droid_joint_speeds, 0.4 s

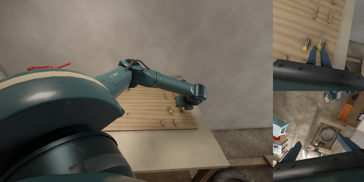R joints -4 119 19 109 122 -93 26, 357 -383 429, 0 0 -100, 0 100 0, 110. L joints 69 39 -93 72 -132 75 104, 581 346 77, 26 43 -87, 85 -52 0, 14. Torso joints 480. Base. Head 54 40. Camera 79 68 618, 45 62 -64, 81 -58 0

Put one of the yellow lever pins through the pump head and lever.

[0.01, -0.01, 0.00, 0.00, 0.00, 0.00, 0.00, 0.00, 0.00, 0.00, 0.00, 0.00, 0.00, 0.00, 0.00, 1.00, 0.000, 0.000, 0.000, 0.456, 0.00, 0.00]
